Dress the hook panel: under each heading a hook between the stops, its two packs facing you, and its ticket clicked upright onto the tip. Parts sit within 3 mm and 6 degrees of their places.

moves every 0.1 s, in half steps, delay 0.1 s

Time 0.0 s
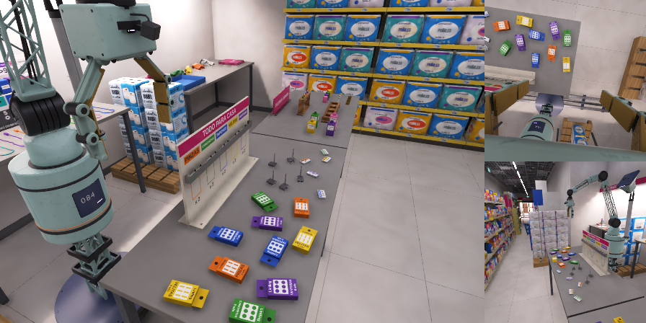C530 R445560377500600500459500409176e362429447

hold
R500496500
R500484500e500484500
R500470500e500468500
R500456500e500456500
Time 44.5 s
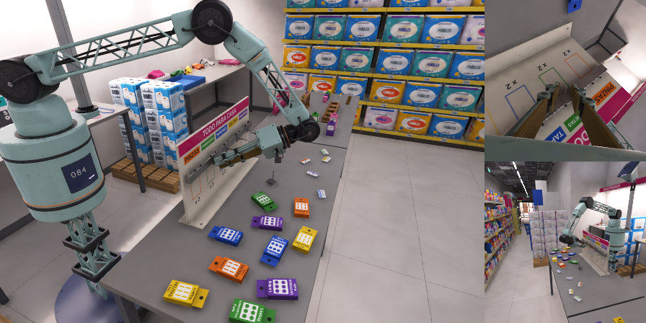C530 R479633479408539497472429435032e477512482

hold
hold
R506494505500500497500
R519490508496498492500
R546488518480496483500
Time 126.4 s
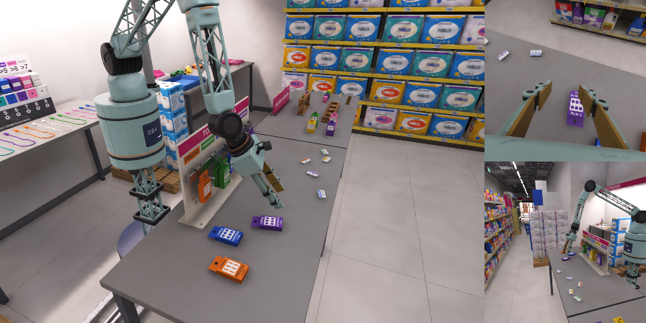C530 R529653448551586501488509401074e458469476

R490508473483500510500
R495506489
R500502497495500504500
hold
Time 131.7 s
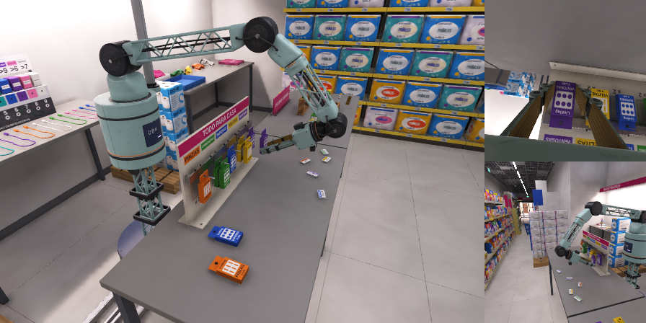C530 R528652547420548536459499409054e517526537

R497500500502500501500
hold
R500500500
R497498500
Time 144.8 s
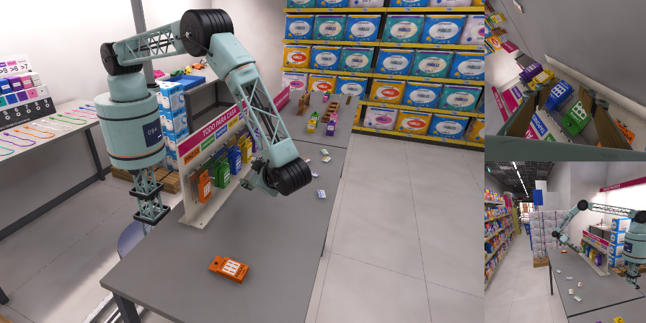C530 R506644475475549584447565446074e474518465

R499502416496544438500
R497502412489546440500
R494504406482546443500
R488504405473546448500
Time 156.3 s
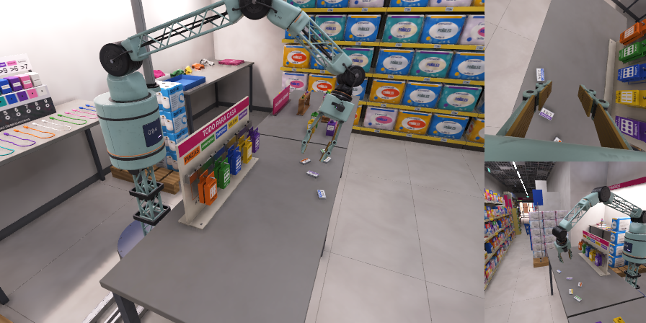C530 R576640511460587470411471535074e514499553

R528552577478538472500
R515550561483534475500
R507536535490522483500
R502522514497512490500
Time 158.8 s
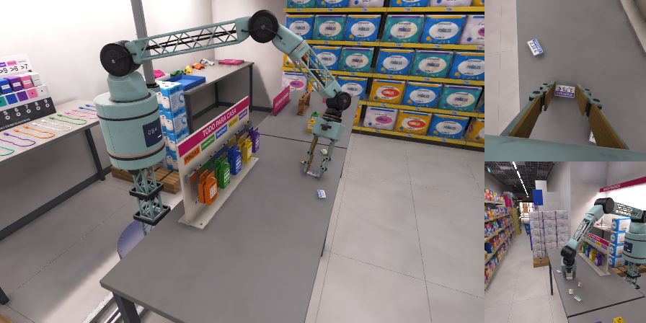C530 R583674529469588465425500566053e521521566

R500500500500500500490
R500498500500500500490
R499490502
R496478502502498501500
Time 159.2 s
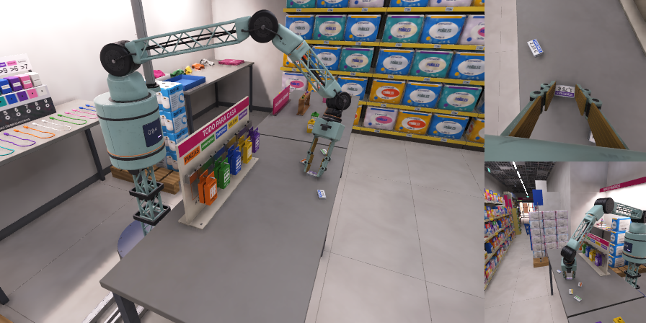C530 R583674529469588465425500566052e521520566

R485454504512486511500
R471436506522472524500
R459430509533462533500
R451436514541456539500
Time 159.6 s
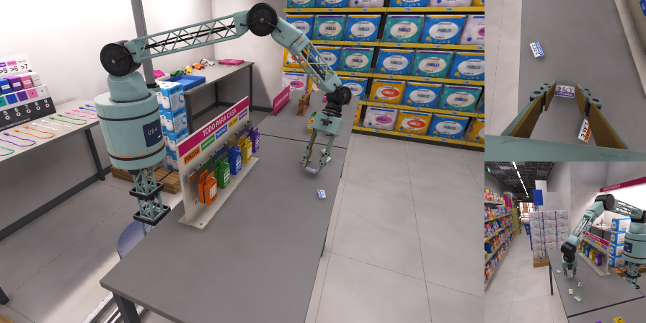C530 R580666530467589468418490557052e520513565

R445444514545456540500
R442450515548458540500
R442454515553458536500
R441458517557458534500
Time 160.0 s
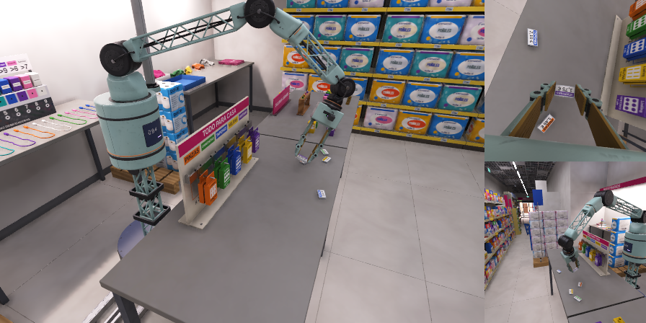C530 R569653533453586481412457520052e517507560

R439460515559460531500
R441462517560462529500
R443464518563464526500
R441468517567466524500
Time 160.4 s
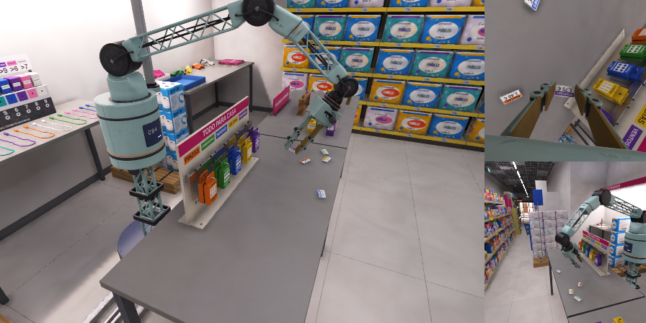C530 R557645537440580498424442472052e516505554

R440470518569470520500
R440472518570472519500
R439472520571474517500
R439474520573476516500
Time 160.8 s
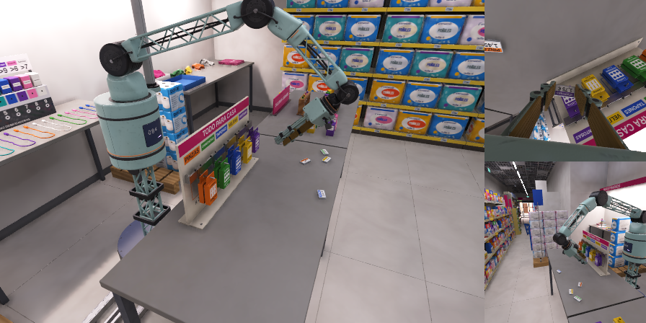C530 R545638541428568517443457430052e515507546

R442478519569480513500
R447486518562486510500
R461492516541492508500
R476496510523496506500
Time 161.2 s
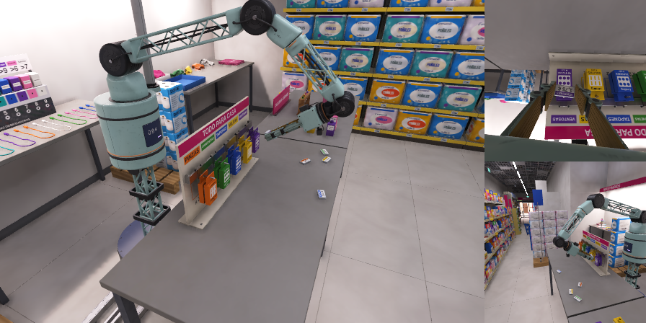C530 R533634545420550533458492410052e515512539

R489498505
hold
hold
R493500503502500501500
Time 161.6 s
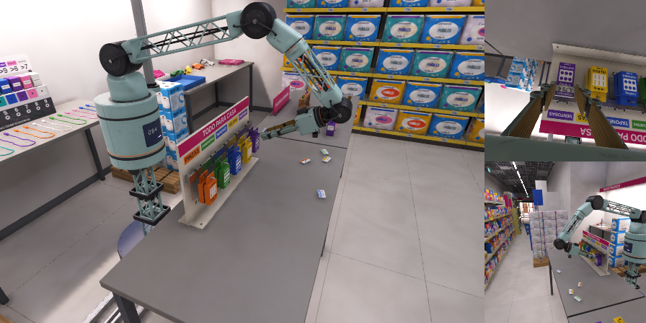C530 R529633546418545537459500409052e515514538

R489500505
R485498507
R484496508
R484498508
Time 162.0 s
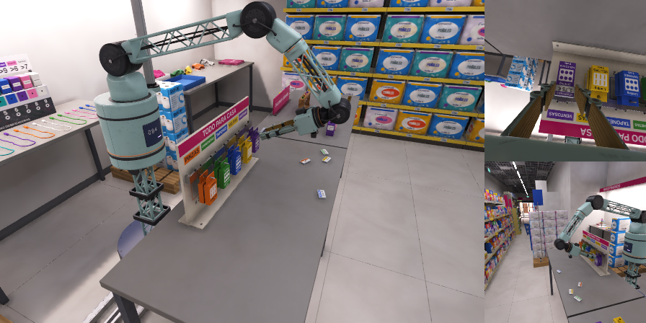C530 R527633547418544537459501409052e515513538

R487498508
R489500505
R493500503
hold
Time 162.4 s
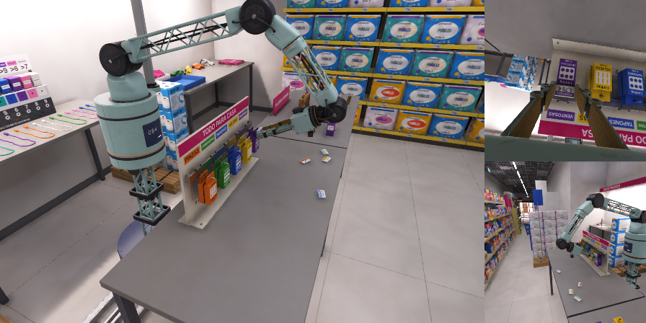C530 R524633549418544537459501409052e514510538

hold
R489502505
R483502507
R479504509
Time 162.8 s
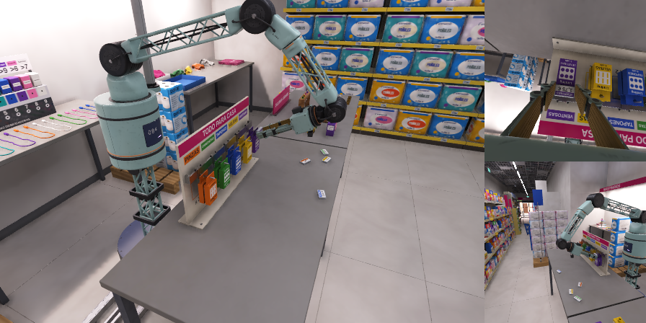C530 R524633549418544537459501409052e514510538

R476504510
R476506510500498503500
hold
R485504507
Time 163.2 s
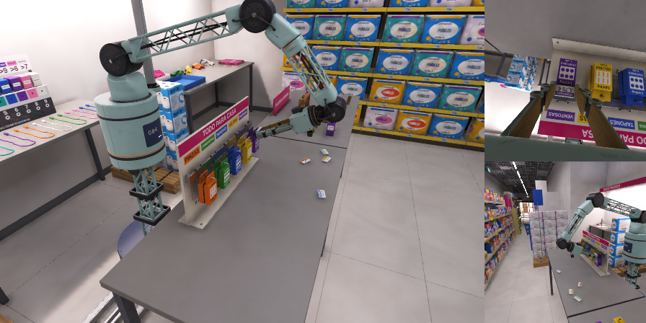C530 R524632549418544537459501409052e514509539

R494502501
R498500499
R502500497
hold
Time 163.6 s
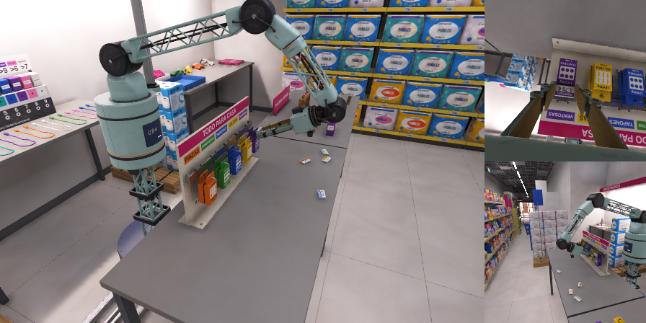C530 R524633549418544536460500408052e514510539

hold
R504500498500500500519
hold
hold
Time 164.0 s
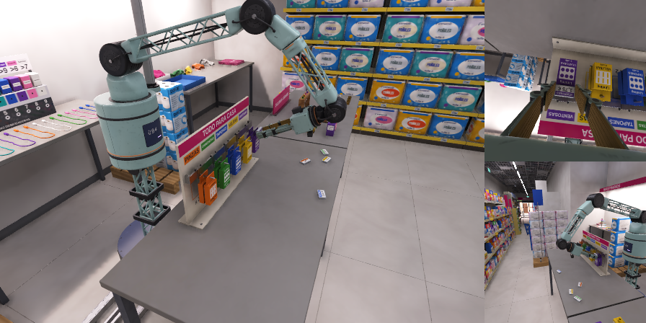C530 R524633549418544537459500409057e514510539

hold
hold
hold
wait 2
R507496497500500497500
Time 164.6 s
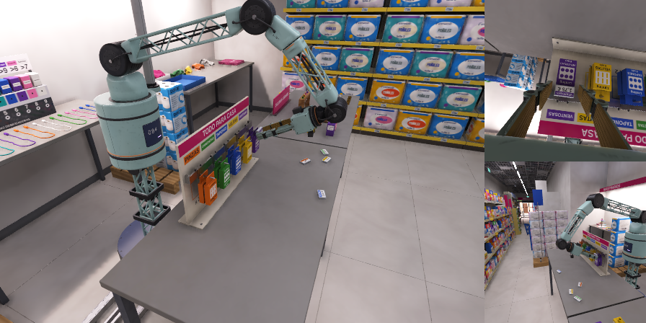C530 R525633548418544536460500409072e514511539

R519494494496498495500
R543494492477494488500
R563498491455488480500
R577500496440484474500
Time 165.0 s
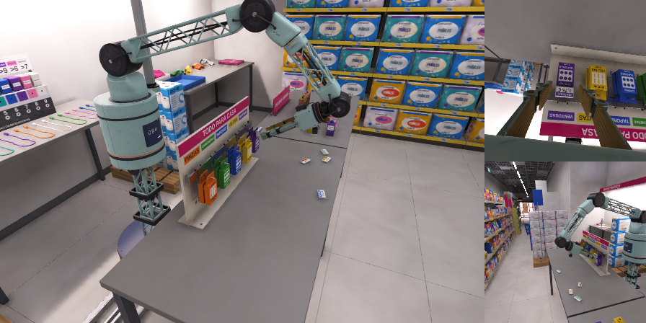C530 R531632547420552530461493408072e514509541

R584506499436482469500
R590510501436482466500
R592510503437484461500
R593514508438484455500
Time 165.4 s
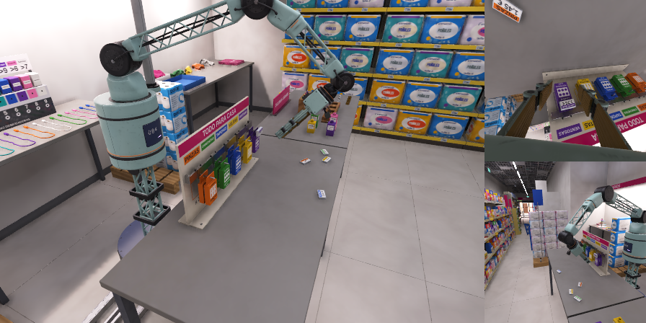C530 R548633546431572494466461415072e515499559

R596516510442482451500
R598518514449482448500
R601520517455482443500
R602522520463482439500
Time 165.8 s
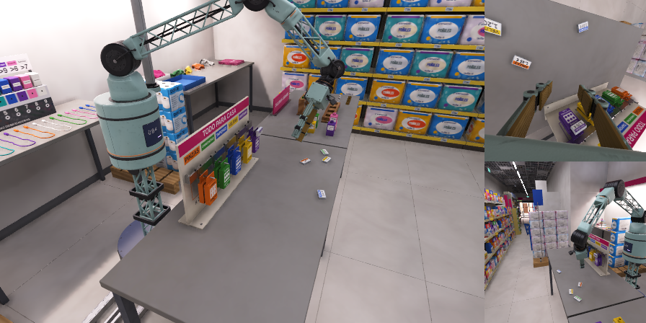C530 R568637548458581459458442430072e514492579

R600522526471480437500
R599528530483480435500
R594530534494480436500
R585530537508482441500
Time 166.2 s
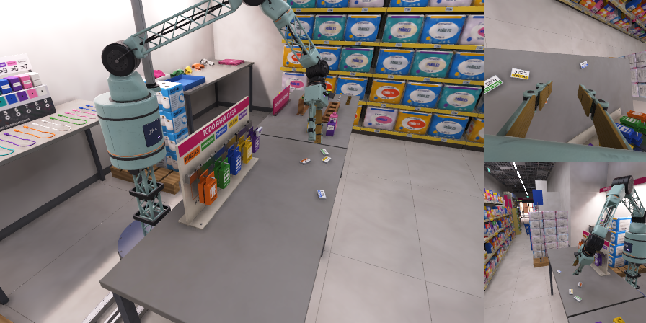C530 R591643554503581441441454434072e510487595

R576532538519484447500
R565534537528488454500
R554536534537490460500
R537534527536494471500
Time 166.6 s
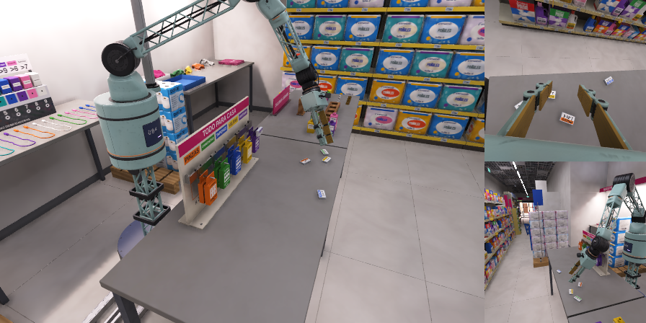C530 R605650561534583455435485425072e509484593

R517526517527496483500
R506516509516496492500
hold
hold
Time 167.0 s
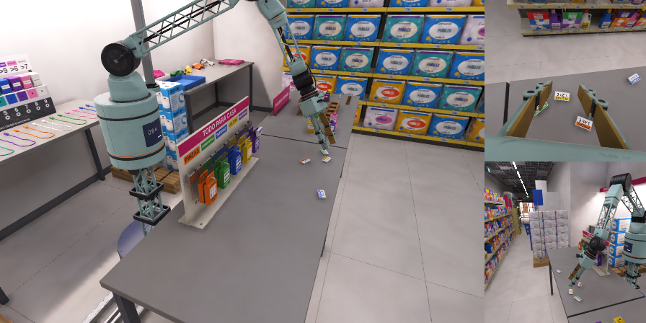C530 R607654563541585466436499423072e509483588

hold
hold
hold
hold
hold
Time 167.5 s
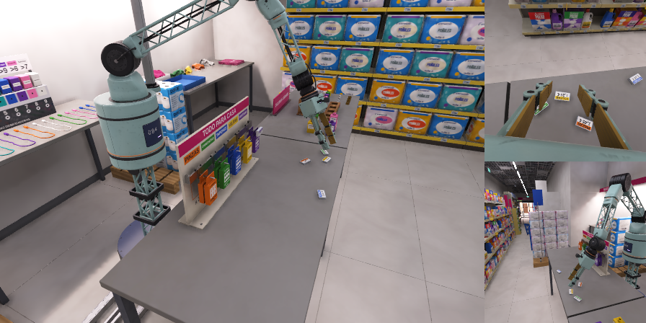C530 R607654563541585466437500423072e509483588

hold
R500520500
R502540501
R503566502
R503574502501500498500
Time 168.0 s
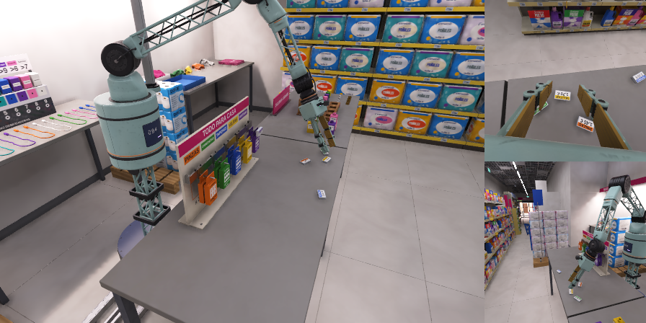C530 R608660563540585466436500423072e511486588

R500568503
R500554500
R502530501
R502516501
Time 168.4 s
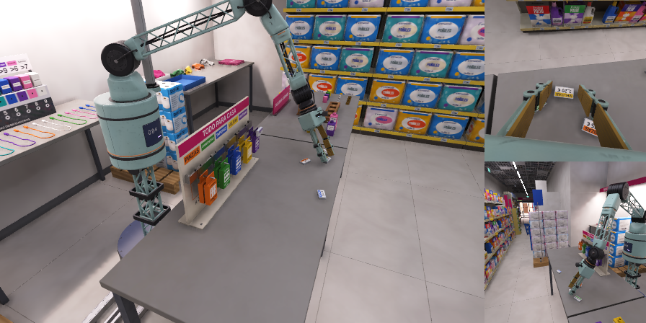C530 R608673564541585466436500423072e515497588

R500506500
hold
hold
hold
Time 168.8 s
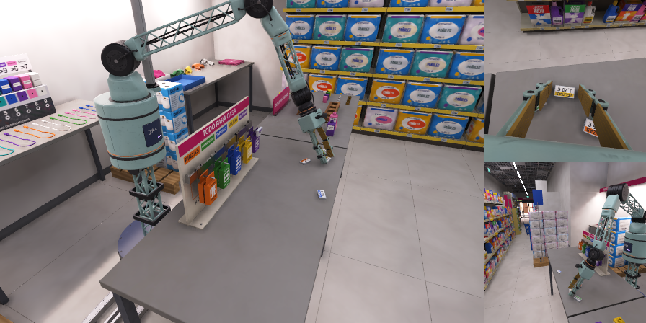C530 R608674564541585467436500423072e516499588

R500500500500500500460
R500500500500500500460
R500500500500500500460
R500500500500500500460
R502500501500500500460
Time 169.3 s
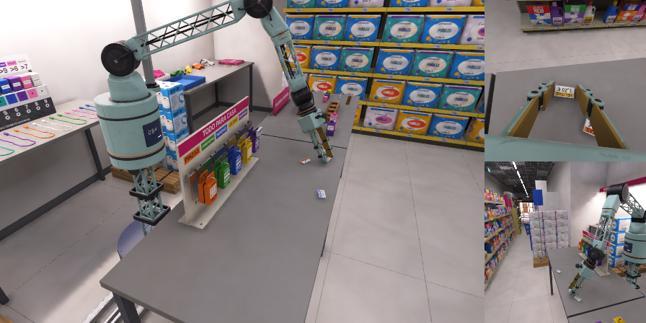C530 R608674564541585467436501423053e516499588

R502500501500500500490
R500498500500500500490
R498490499500500500490
R494478495497500500500
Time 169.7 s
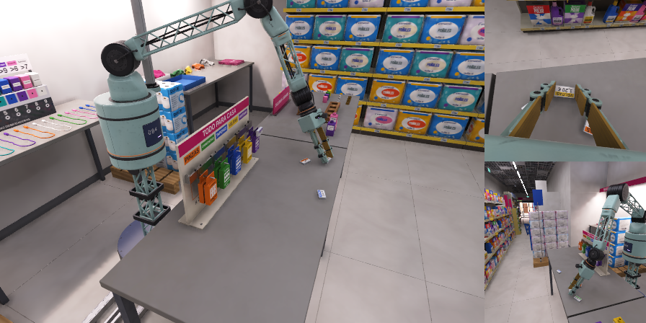C530 R608674564541585467436500423052e516499588

R475456484485500507500
R452438470471498516500
R427432457462500529500
R413438447459504539500
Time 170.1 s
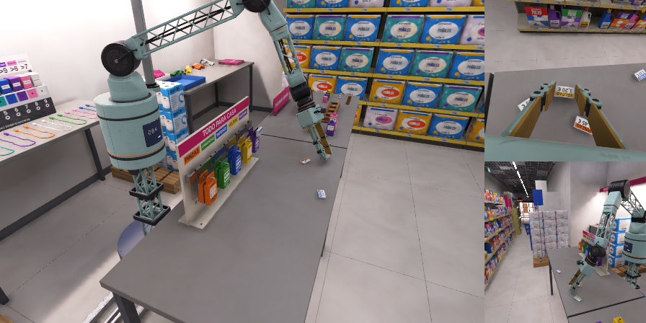C530 R603666561539583460438491422052e513492590

R402448444463508547500
R401452443468512551500
R399456442477516555500
R396460442487518559500
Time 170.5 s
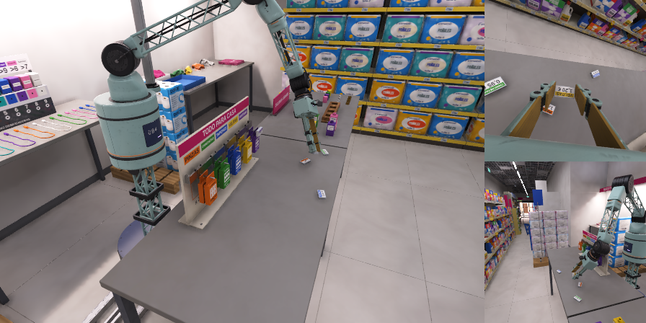C530 R584654549514579440445456429052e510487594

R397462445500520562500
R398464446510522561500
R402468448523524561500
R404472452532526558500
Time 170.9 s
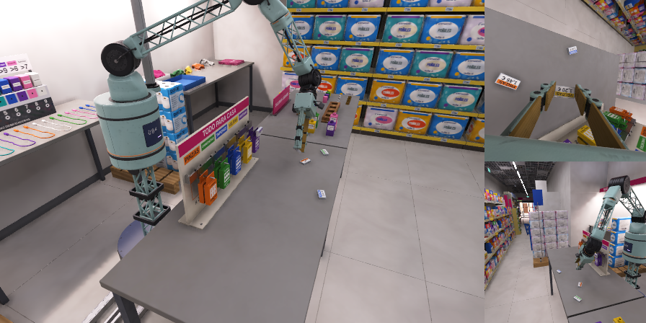C530 R563645537476576439459435435052e511487585

R407472455540526554500
R409474459548526550500
R413476464557526544500
R417478467562526537500
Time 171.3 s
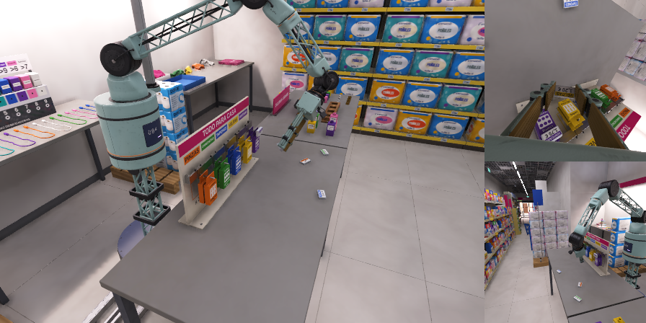C530 R544639528441573466471442424052e512491564

R424480472567526531500
R426482479567524527500
R433486486565522523500
R443490493559520518500
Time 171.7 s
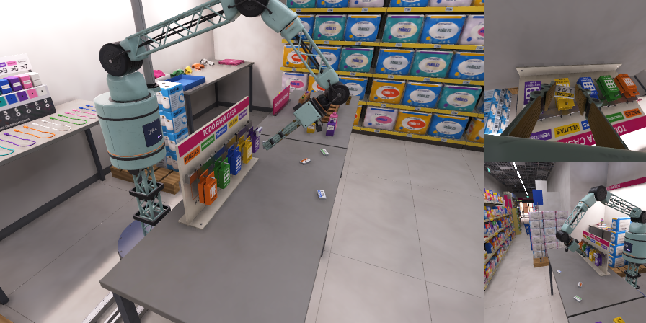C530 R528634522424565509468474409052e510497538

R461494499541514512500
R475498504524508508500
R488500506
hold
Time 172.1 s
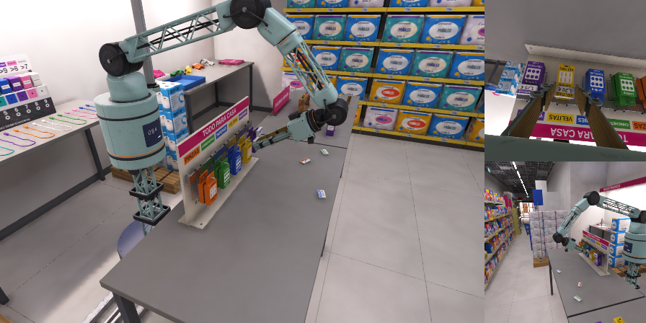C530 R519633521422552535459499409052e507505522

hold
hold
R494500501
R489500502502500501500
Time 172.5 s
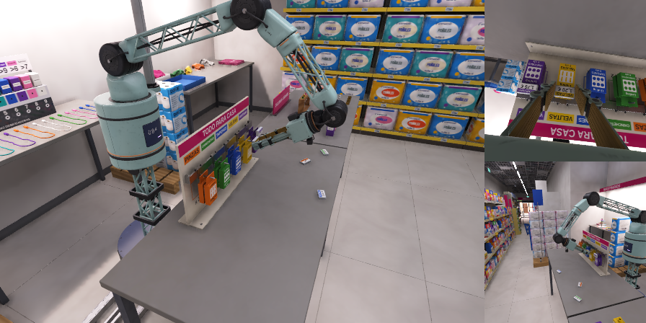C530 R518633521421551535459500409052e508506522

R484498505
R483500507
R483500507
R486498505
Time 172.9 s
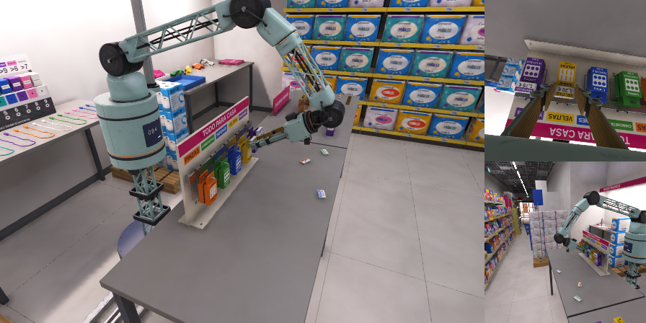C530 R515633522421550535459500409052e507504522

R490498503
R492498504
R496500502
hold
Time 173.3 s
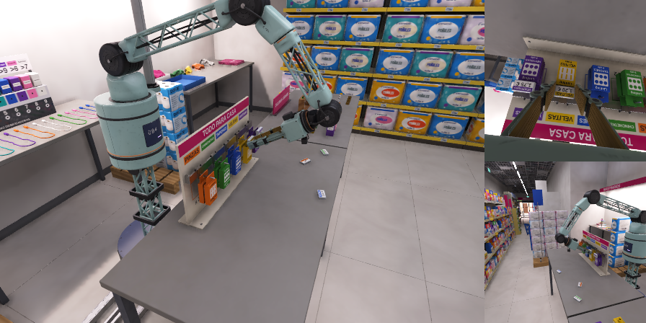C530 R513633523421550535459500409052e506502522

hold
R489502505
R484502505
R477502508
R475504511
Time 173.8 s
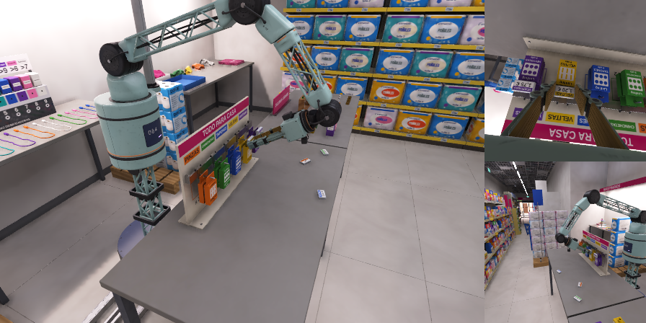C530 R513633523421551535459500409052e506501522

R476504510
hold
R485504504
R494502501
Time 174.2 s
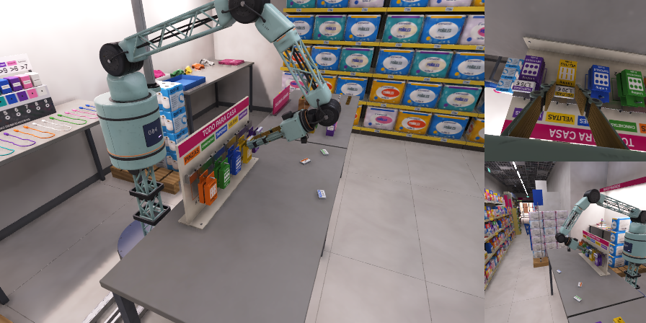C530 R513632523422551535459500409052e506500522

R498500499
R502498497
R504498498
hold
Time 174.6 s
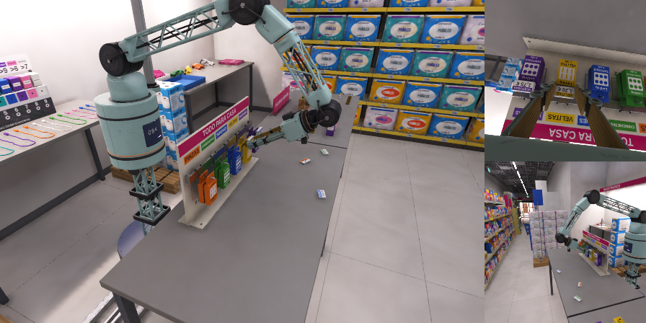C530 R513633523421550535459500409052e506502522

hold
R504500498502500501519
hold
hold
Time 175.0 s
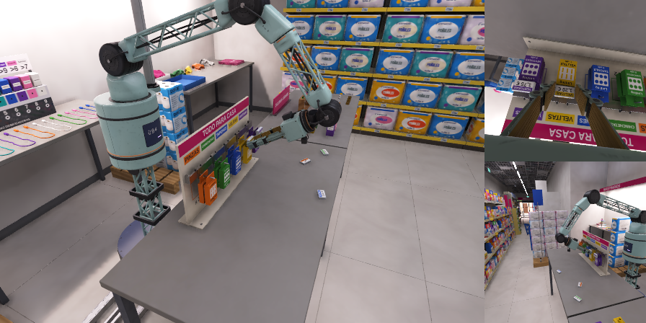C530 R513632523421550536459501409067e506502522

R500500500
hold
hold
R508496499
R521494498497500498500
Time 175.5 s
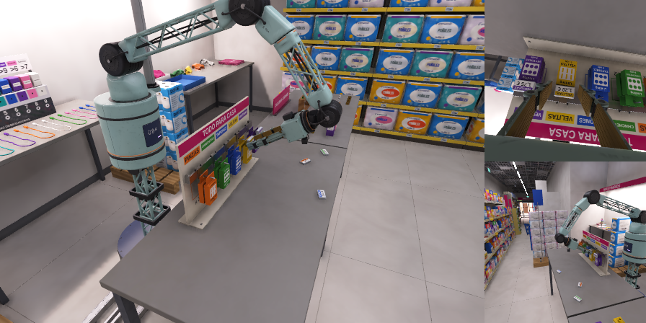C530 R514632523421550536459501409072e506502522

R547494507482500487500
R570498519467500474500
R587506536457502464500
R593516545452504458500
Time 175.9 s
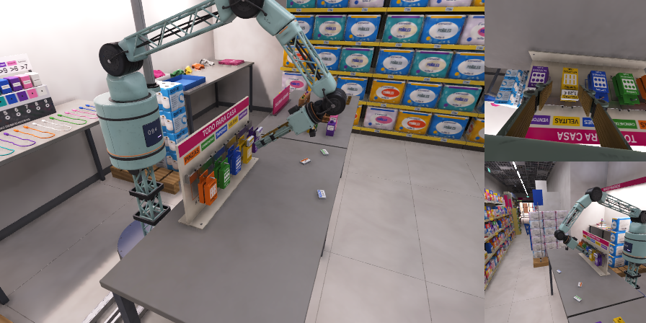C530 R524632525428563527458491410072e506497527

R594522551452506453500
R592522554454508452500
R591526556456510448500
R589530557459510448500
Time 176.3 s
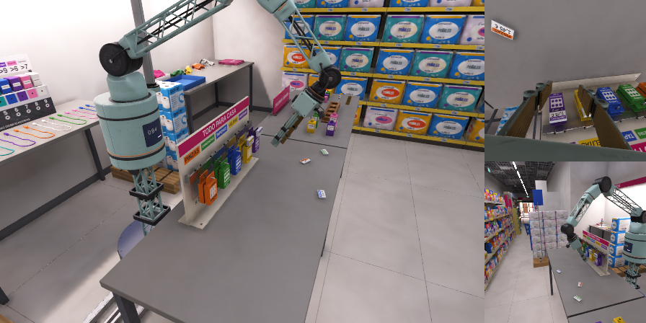C530 R546638537455589502447475419072e504477551

R584528558462510447500
R581528556464510447500
R568526549471508452500
R558522542477508456500
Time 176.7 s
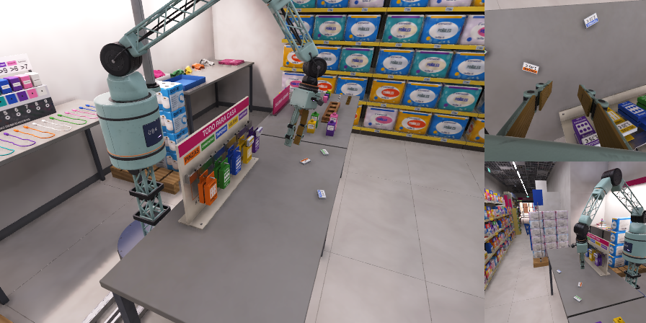C530 R561643547482597482434475429072e502470565

R550520536481506462500
R541518532483504465500
R536518529486504468500
R531520525488504472500
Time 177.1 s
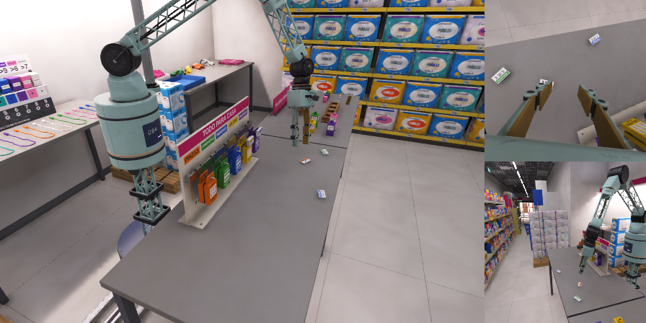C530 R571647554505595470426483435072e501468578

R526520522489504475500
R525518520489504475500
R521518518489504475500
R521518515490502476500
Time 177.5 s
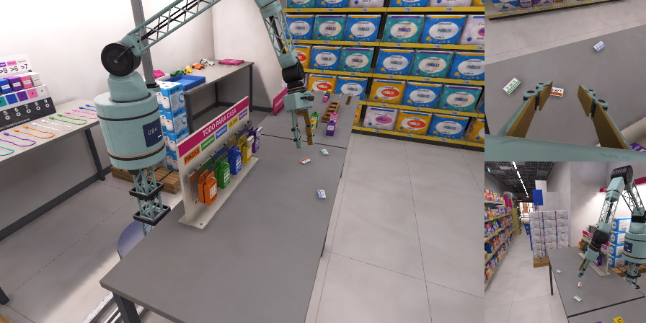C530 R576651558520590462421492439072e503470586

R515518513492502480500
R510514507495500486500
R505510504496500492500
hold
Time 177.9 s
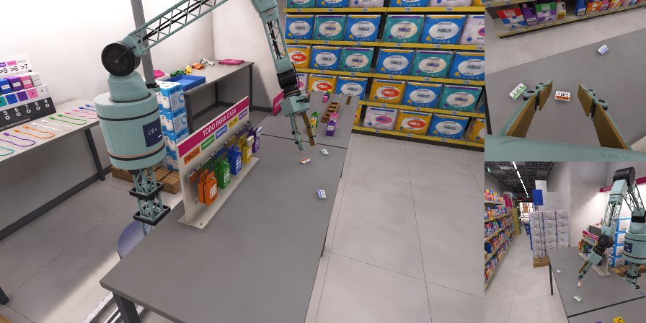C530 R579654560530585458420499441072e505474592

hold
hold
R499518502501500498500
R499540502
